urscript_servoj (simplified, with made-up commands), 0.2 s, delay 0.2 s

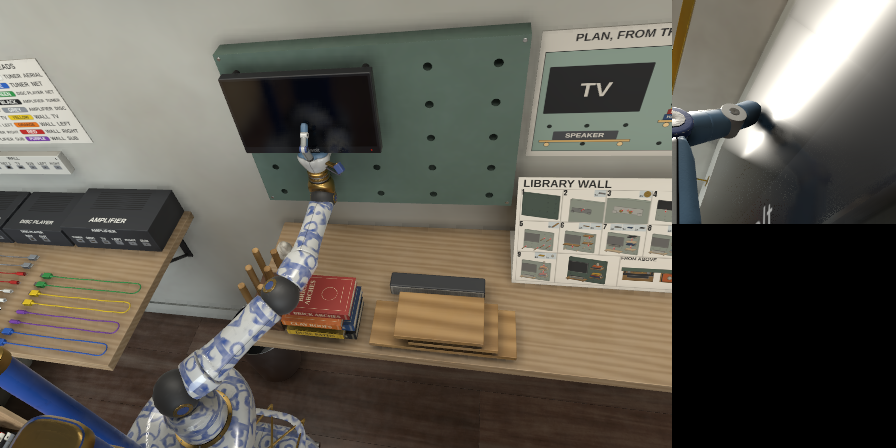R joints 48 73 76 49 112 83 1, 653 -256 493, 10 -1 99, 99 1 -10, 33, tips 0 -28 140, 16 8 152, -26 9 151. Torso joints 294. Base. Camera -281 -677 1186, 63 28 -73, 22 -96 -18
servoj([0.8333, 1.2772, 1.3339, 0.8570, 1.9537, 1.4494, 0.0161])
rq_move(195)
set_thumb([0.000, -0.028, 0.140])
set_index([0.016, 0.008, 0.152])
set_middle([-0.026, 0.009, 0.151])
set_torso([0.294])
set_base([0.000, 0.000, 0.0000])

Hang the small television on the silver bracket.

servoj([0.8585, 1.2848, 1.3285, 0.9093, 1.9549, 1.4484, -0.0052])
rq_move(222)
set_thumb([0.000, -0.023, 0.139])
set_index([0.014, 0.004, 0.150])
set_middle([-0.024, 0.006, 0.150])
set_base([0.000, 0.000, -0.0001])
